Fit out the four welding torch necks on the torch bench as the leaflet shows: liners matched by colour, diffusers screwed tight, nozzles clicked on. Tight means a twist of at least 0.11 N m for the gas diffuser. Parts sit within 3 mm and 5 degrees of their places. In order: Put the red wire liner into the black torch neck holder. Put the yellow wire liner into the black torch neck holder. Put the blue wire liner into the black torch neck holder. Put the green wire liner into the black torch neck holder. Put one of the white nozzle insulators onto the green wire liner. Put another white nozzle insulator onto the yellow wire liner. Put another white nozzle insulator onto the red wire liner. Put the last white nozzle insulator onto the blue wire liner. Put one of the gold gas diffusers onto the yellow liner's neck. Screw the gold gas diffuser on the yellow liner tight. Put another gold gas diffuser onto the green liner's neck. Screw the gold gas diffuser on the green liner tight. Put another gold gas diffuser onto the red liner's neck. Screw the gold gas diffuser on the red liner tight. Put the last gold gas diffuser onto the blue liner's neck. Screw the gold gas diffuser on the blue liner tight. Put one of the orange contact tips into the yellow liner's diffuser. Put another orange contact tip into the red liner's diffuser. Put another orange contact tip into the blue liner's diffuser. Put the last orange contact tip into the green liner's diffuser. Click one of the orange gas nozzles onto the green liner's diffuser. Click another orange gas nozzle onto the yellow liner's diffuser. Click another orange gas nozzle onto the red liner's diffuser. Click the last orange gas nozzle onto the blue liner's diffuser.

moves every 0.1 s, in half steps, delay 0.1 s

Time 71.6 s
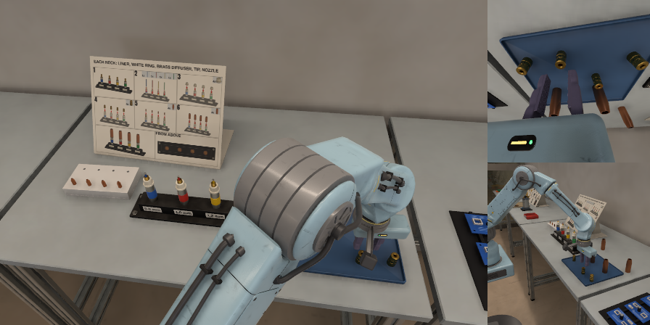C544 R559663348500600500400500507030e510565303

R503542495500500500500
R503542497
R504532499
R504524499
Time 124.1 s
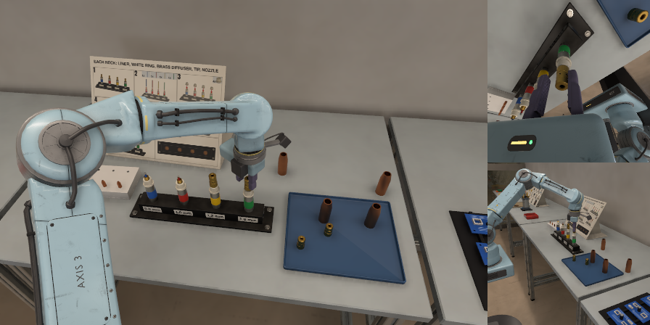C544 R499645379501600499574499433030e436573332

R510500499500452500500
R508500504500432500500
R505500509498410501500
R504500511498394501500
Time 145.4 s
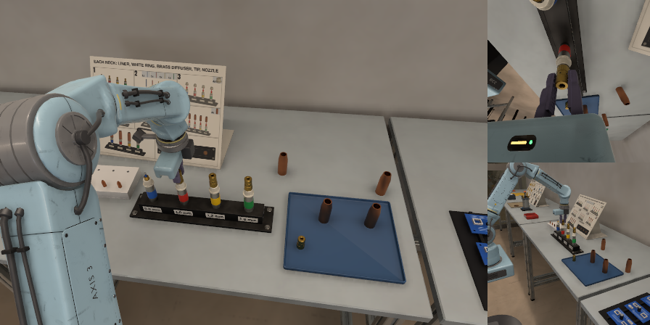C544 R457644389499600500527500596017e441558318

R508504493502618499500
R506504494502618499500
R504504492499618498500
R502504493499616498500
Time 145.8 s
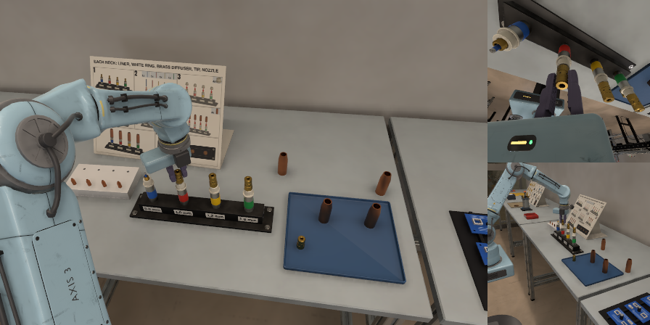C544 R458644388500600501591500542017e432560318

R500504494501610497500
R498504494501602497500
R499504496501584497500
R499504498501562497500e456528508
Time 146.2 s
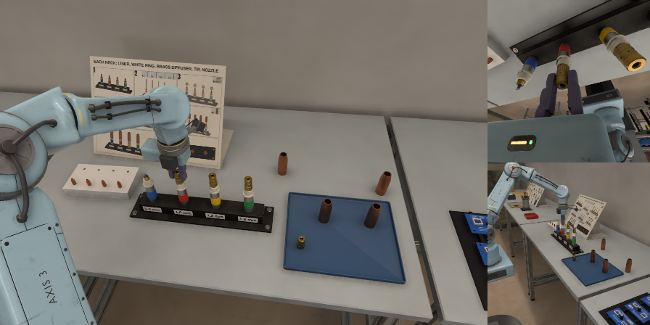C544 R458644386501600500592500462017e422564318

R499502498501538497500e463528508
R500502500501516497500
R501502502500504500500
hold
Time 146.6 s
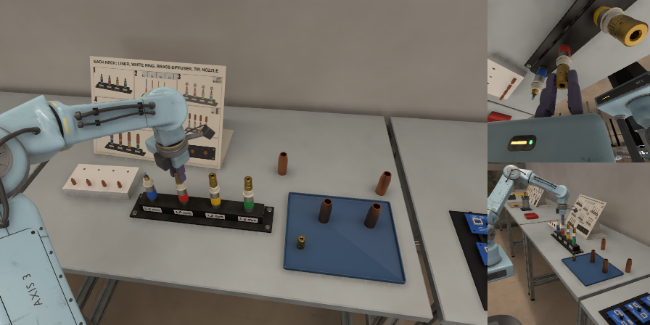C544 R457644385501600501577500436017e416569319

R500500500
hold
hold
hold
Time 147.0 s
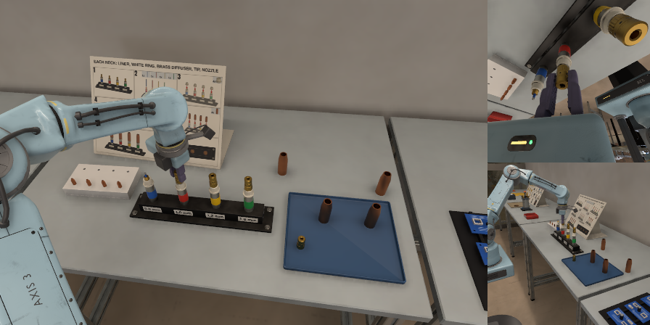C544 R457644385501600501577500436017e416569319

hold
R500500500500500500514
R500500500500500500513
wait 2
R502500499500496500500
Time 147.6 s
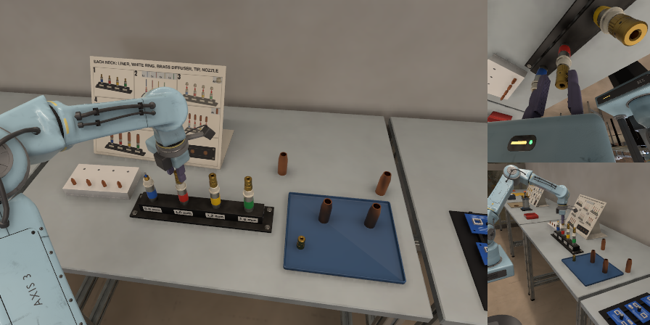C544 R457644385501600501577500436030e416569319

R507502496500486500500
R510502497500468500500
R509502501500448500500
R504502507499426498500
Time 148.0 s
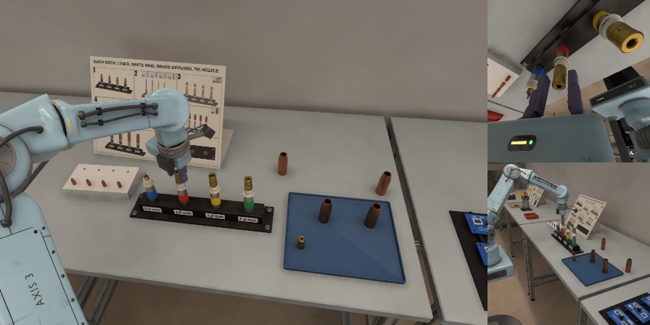C544 R458645385501600501584500446030e418567319

R504500511500404500500
R502500514498392501500
R500500515498390501500
R496500514500390500500
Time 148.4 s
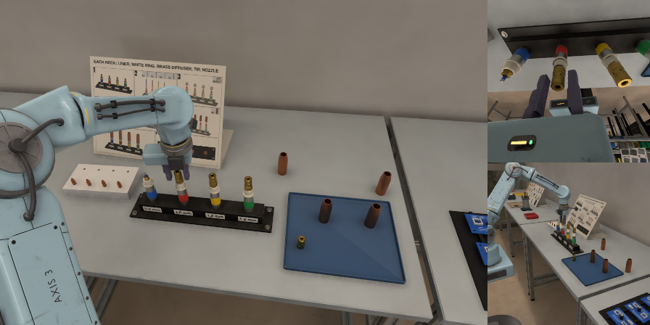C544 R459645387501600501599499511030e427563319

R494500513500386500500
R490500509498388501500
R488500510498386501500
R489500506500390500500
